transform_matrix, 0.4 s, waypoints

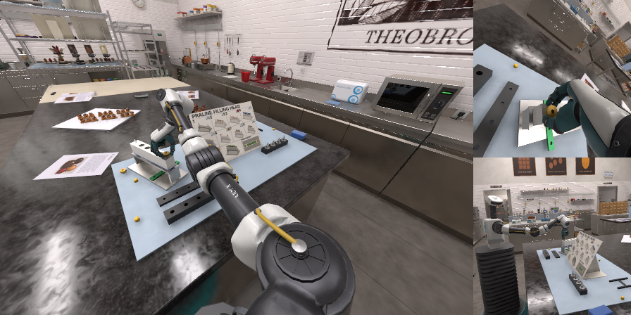R 606 -405 168, 0 0 -100, 49 87 0, 22, tips 16 26 125, 23 61 125, 6 64 126, -10 40 66, -21 39 59. Base. Head -58 34. Camera 58 -80 563, 41 -70 -58, -85 -53 3
matrix: -0.869 0.495 -0.001 0.606 0.495 0.869 0.001 -0.405 0.001 0.001 -1.000 0.168; gripper: 0.022; thumb: 0.016 0.026 0.125; index: 0.023 0.061 0.125; middle: 0.006 0.064 0.126; ring: -0.010 0.040 0.066; little: -0.021 0.039 0.059
base: 0.000 0.000 0.000
head: -1.016 0.599

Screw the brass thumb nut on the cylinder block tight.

matrix: -0.680 0.733 -0.001 0.606 0.733 0.680 -0.003 -0.405 -0.002 -0.002 -1.000 0.168; gripper: 0.005; thumb: 0.016 0.034 0.122; index: 0.023 0.055 0.124; middle: 0.006 0.059 0.124; ring: -0.010 0.040 0.065; little: -0.021 0.039 0.058
